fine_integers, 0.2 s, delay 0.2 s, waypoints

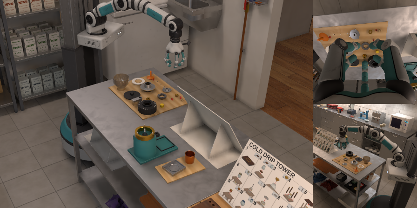R 744 -192 1012, 0 0 -100, 0 -100 0, 48, tips 0 -32 147, 30 -10 146, 18 26 146, -19 26 146, -30 -10 146. Base. Camera 1593 -2250 2146, -36 76 -54, 90 43 1
74373,-19183,101219,31395,-27,-36,4818,0,-3216,14658,3039,-983,14633,1833,2617,14626,-1898,2596,14637,-3025,-977,14625,0,0,0

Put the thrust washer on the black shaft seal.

74345,-19245,101247,31397,66,42,4831,0,-3226,14657,3048,-995,14628,1833,2631,14621,-1913,2599,14632,-3037,-978,14620,1258,1918,1
